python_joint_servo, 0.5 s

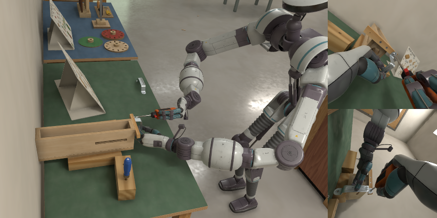R joints 76 30 -87 101 -66 -40 54, 783 108 973, 100 7 -4, -5 90 44, 39, tips 21 27 153, 31 84 154, 6 88 155. L joints 63 41 -55 79 135 -11 1, 871 121 896, 20 -95 -23, -98 -20 0, 2, tips 22 -50 152, 29 -72 154, 6 -73 153. Torso joints 486. Base. Camera 1193 1219 1888, -29 -75 -60, -96 26 13
right.servo_j([1.325, 0.532, -1.510, 1.758, -1.159, -0.705, 0.938])
right.gripper.move(0.039)
right.move_thumb(0.021, 0.027, 0.153)
right.move_index(0.031, 0.084, 0.154)
right.move_middle(0.006, 0.088, 0.155)
left.servo_j([1.094, 0.709, -0.967, 1.376, 2.358, -0.193, 0.013])
left.gripper.move(0.002)
left.move_thumb(0.022, -0.050, 0.152)
left.move_index(0.029, -0.072, 0.154)
left.move_middle(0.006, -0.073, 0.153)
torso.move(0.486)
base.move(0.000, 0.000, 0.000)

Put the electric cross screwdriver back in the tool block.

right.servo_j([1.340, 0.532, -1.527, 1.759, -1.134, -0.708, 0.892])
right.gripper.move(0.024)
right.move_thumb(0.018, 0.035, 0.151)
right.move_index(0.030, 0.080, 0.153)
right.move_middle(0.007, 0.086, 0.155)
left.servo_j([1.092, 0.710, -0.970, 1.378, 2.357, -0.190, 0.013])
left.gripper.move(0.000)
left.move_thumb(0.024, -0.068, 0.145)
left.move_index(0.029, -0.056, 0.147)
left.move_middle(0.007, -0.065, 0.149)
